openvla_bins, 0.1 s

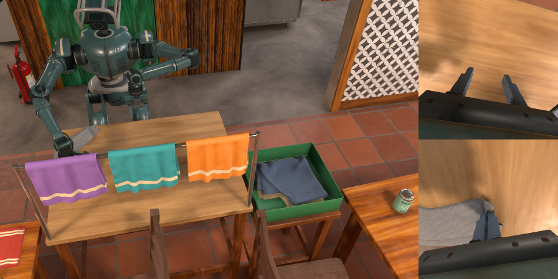R -655 160 1879, -5 66 75, 35 72 -60, 4. L -354 -126 1964, 0 81 58, 98 -12 17, 59. Base. Camera 2242, 1 -72 -69

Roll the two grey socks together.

126 124 124 128 129 130 0 128 128 128 128 128 128 137 128 128 128
